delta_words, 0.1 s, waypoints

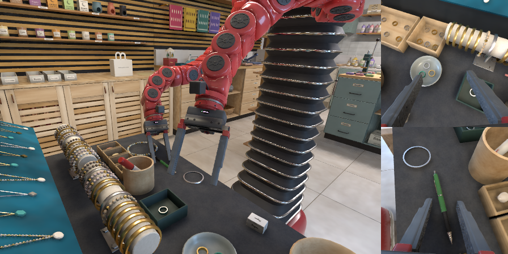R -86 368 649, 24 76 -60, -93 0 -37, 43. L 13 240 368, -22 79 -57, -93 1 37, 80. Camera 385, 1 36 93, 100 -4 0

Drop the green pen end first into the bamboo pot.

R right 1 down 3 tipaway 1 tipleft 1 L right 1 tipaway 0
